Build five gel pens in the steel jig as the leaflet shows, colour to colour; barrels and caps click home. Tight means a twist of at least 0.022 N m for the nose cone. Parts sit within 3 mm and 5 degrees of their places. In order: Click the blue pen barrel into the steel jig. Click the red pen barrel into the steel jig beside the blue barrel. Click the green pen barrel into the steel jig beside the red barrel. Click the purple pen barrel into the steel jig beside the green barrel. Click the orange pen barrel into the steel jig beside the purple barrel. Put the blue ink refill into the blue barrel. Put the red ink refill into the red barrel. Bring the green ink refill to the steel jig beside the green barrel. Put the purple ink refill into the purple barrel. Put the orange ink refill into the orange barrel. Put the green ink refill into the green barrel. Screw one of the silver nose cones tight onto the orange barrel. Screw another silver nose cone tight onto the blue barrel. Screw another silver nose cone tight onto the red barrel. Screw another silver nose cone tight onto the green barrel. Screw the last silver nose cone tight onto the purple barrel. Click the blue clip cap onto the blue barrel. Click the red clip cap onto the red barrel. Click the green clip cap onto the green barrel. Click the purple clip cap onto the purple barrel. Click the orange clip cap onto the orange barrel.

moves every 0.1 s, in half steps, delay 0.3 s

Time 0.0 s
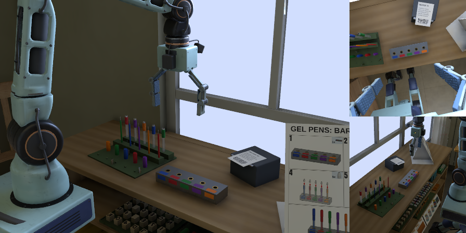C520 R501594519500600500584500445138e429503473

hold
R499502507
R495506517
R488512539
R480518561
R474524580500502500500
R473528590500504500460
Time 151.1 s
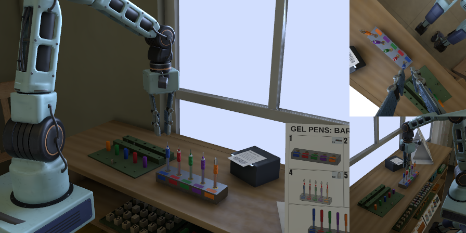C520 R487615538500600500411500454020e428505486

R425552547499398501500
R425554550501402501500
R423556549501410501500
R425554547501420501500
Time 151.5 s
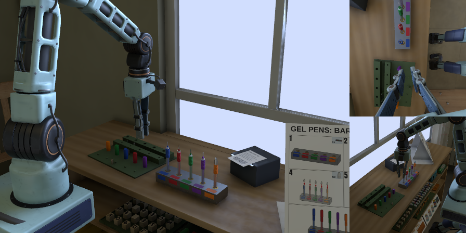C520 R470623549500600499472500404020e426505489

R430552544501440501500
R440544540501462501500
R456532529500482500500
R472520518
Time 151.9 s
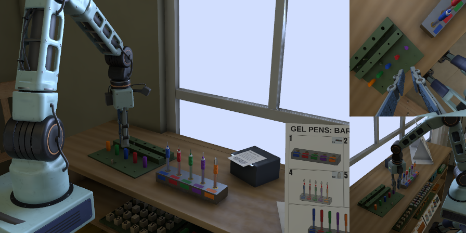C520 R453635559500600499539499408020e426508498

R487508507501500501500
hold
hold
R496510496
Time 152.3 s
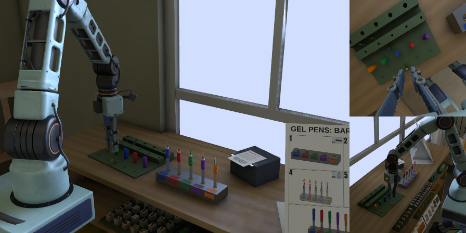C520 R443642566500600499554499416020e425511506

R490522493
R491542495
R497554497
R500548500
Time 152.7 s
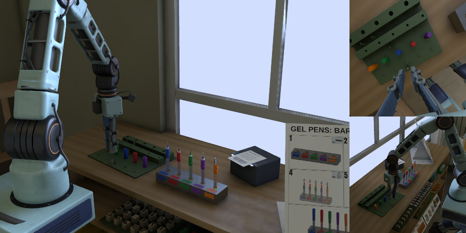C520 R443643566500600500554500416020e425511506

R500528500
R501512499
R501504499
hold
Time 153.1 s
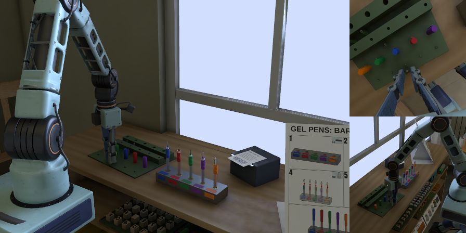C520 R442653565500600500554500416020e426515512

R500500500501500499480
hold
hold
hold
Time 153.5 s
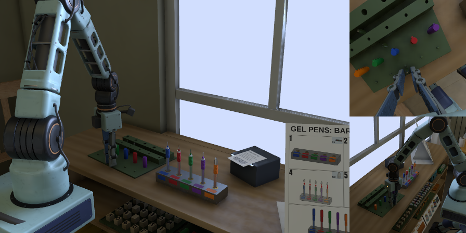C520 R442655565500600500554500416020e426515513

hold
hold
hold
hold
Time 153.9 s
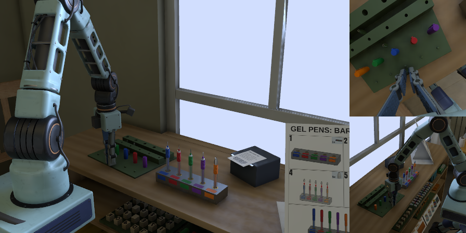C520 R442655565500600500554500416010e426515513

R500492500
R501480499
R510464495
R522452491499492501500
R541444481499460501500
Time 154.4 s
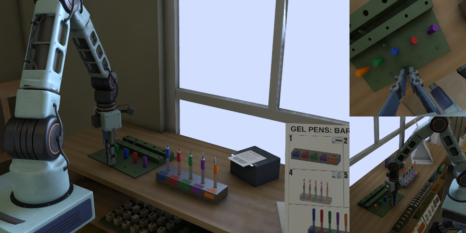C520 R442653565500600500554500416010e426515512

R553442473500424500500
R557448472500404500500
R552458475499398499500
R548464479499394499500
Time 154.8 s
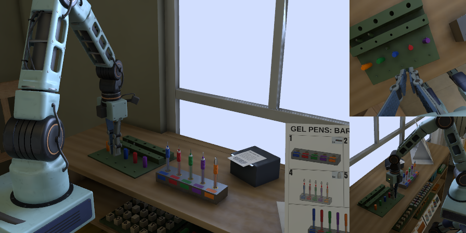C520 R448643562500600500571500429010e427511505

R545466479499394499500
R543468480499396499500
R542468479499396499500
R541468481500394500500
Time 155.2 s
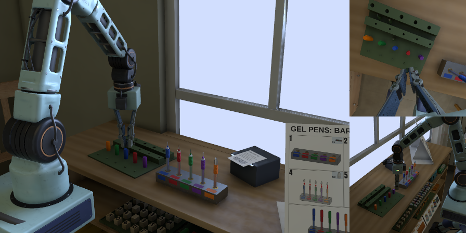C520 R459634557500600500600500498010e432508495

R541470481500396500500
R541470481499396499500
R541468481499396499500
R543468480500396500500
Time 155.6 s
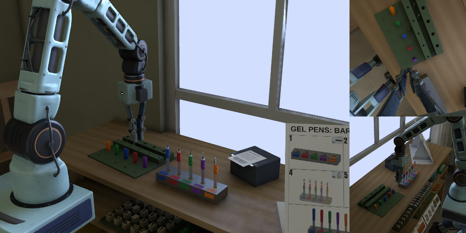C520 R468626552500600500572500569010e434506489

R548470479500394500500
R553474473500394500500
R554476474500402500500
R542488479499430499500
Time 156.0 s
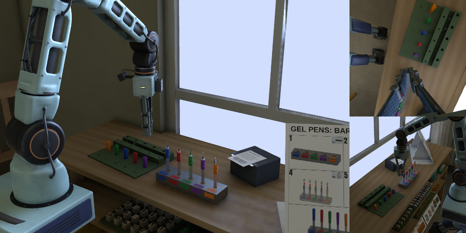C520 R477620548500600500503500600010e435505485

R525498488499462499500
R514504494500478500500
R514504494500482500500
R515504493501482499500
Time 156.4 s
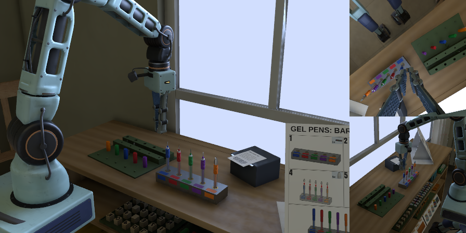C520 R487616543500600500446500584010e438506483

R515504493500482500500e518502490
R514506491500480500500e536506476
R515506493500484500500e542508471
R511512494500490500500e533508479
